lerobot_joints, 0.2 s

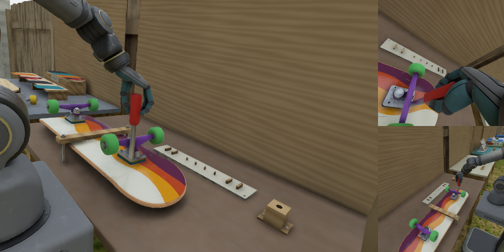R joints 10 -24 36 132 -21 47 64, 367 97 234, -2 0 -100, 89 -45 -1, 23, tips 12 22 104, 18 57 105, 3 58 105. Torso joints 585. Base. Camera 33 -398 377, 72 64 -28, 68 -72 14
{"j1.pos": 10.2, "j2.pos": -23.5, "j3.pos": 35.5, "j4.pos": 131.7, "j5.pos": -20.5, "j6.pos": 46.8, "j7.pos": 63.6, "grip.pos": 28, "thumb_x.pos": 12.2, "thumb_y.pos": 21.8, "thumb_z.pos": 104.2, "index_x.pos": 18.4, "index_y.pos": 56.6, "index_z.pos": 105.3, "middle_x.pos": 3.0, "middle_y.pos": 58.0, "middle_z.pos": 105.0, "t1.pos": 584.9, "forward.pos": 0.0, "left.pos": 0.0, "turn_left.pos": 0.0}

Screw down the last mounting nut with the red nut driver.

{"j1.pos": 26.3, "j2.pos": -8.6, "j3.pos": 58.8, "j4.pos": 118.3, "j5.pos": -30.2, "j6.pos": 73.1, "j7.pos": 106.9, "grip.pos": 10, "thumb_x.pos": 15.2, "thumb_y.pos": 37.8, "thumb_z.pos": 99.2, "index_x.pos": 17.4, "index_y.pos": 47.6, "index_z.pos": 102.3, "middle_x.pos": 3.2, "middle_y.pos": 52.2, "middle_z.pos": 103.1, "t1.pos": 584.9, "forward.pos": 0.0, "left.pos": 0.1, "turn_left.pos": 0.0}
